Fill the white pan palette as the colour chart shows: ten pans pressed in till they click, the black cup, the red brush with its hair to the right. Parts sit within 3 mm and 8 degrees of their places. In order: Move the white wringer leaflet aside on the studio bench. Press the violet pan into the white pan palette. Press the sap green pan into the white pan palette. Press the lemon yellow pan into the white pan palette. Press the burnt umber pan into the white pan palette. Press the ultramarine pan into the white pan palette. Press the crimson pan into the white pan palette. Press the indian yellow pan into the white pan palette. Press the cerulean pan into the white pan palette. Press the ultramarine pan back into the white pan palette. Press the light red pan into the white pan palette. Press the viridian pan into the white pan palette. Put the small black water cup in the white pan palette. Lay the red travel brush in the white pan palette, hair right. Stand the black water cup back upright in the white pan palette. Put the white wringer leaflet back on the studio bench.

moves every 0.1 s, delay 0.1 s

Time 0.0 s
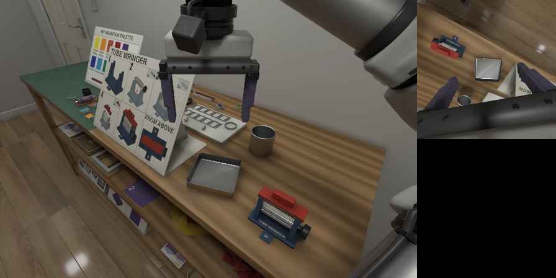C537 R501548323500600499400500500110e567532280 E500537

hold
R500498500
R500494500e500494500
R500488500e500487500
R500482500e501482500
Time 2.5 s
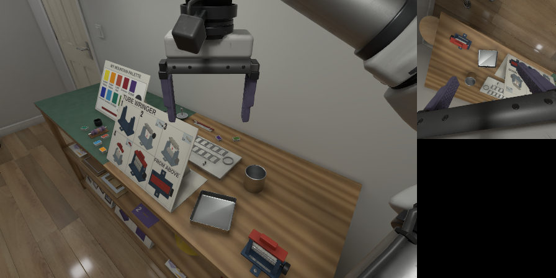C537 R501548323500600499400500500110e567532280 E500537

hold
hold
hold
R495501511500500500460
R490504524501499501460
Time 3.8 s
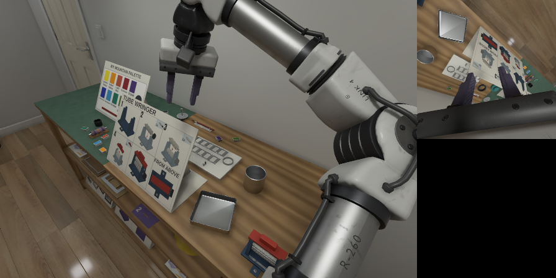C537 R482559363474596513405477476044e558545304 E500537

R473525557509485516500e485541530
R473525556508485516500e480539529
R473525555507484516500e473537529
R473526554506485515500e466532528
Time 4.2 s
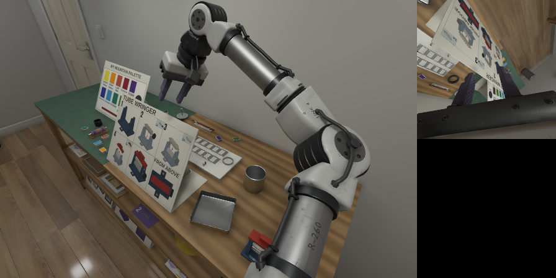C537 R471569387449585515421461453044e551562317 E500537

R475526550505487513500
R479526544504490510500
R486523530503493507500
R492519516502496504500
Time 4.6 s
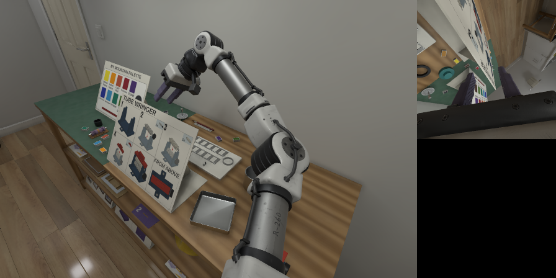C537 R460580408432573508440451437044e535573328 E500537

R497511507
R500504502501500501500
hold
hold
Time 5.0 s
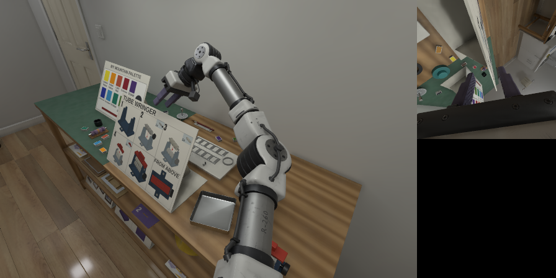C537 R458586413429570506445450433044e531577330 E500537

R494505499
R487511498
R481516499
R479519500
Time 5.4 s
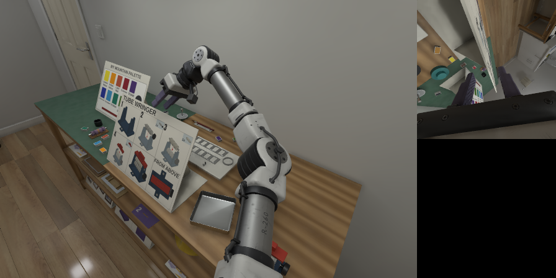C537 R455588412429570507445450433044e531578331 E500537

R480519500
R484515501
R490511501e497502502
R494507501
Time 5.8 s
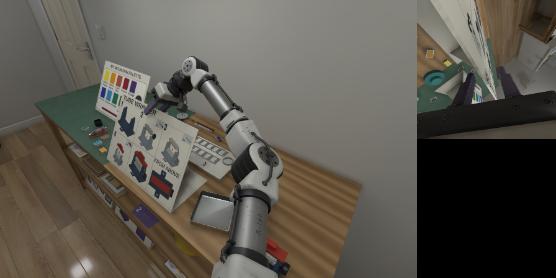C537 R447595412429570507445450433044e527583332 E500537

R497502500
R499501500
hold
R500500500500500500460
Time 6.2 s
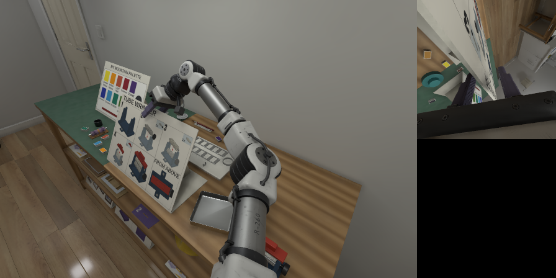C537 R446597412429570507445450434044e527583332 E500537

R500500500500500500460
R500500500500500500460
hold
R500500500500500500472
hold
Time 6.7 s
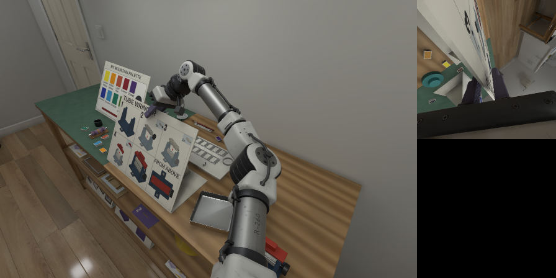C537 R446597412429570507445450434014e527583332 E500537

hold
hold
hold
hold
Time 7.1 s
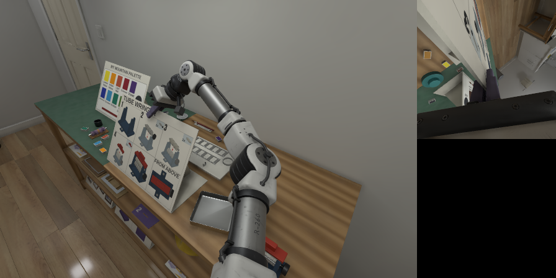C537 R446597412429570507445450434003e527583332 E500537

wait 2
R500488500
R500475500
R500460500500502500500
R501452500500505501500e496471500
